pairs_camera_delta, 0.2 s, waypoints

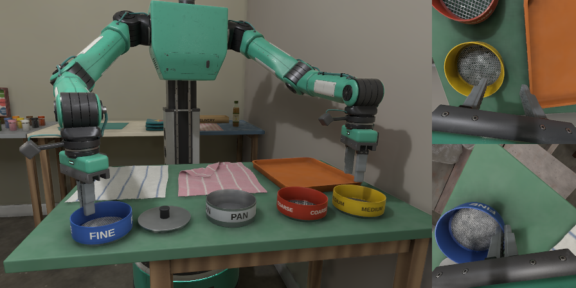R -275 137 587, -2 98 21, -81 -14 57, 3. L 364 77 726, -1 98 21, 10 -20 97, 60. Base. Camera 297, 1 -98 -21

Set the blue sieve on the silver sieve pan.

R: position x=+0 y=-2 z=-1 rotation rx=+0.1 ry=+0.0 rz=+0.1 grip=-3 | L: position x=+0 y=+0 z=+0 | base forward=+0 left=+0 turn_left=+0.0
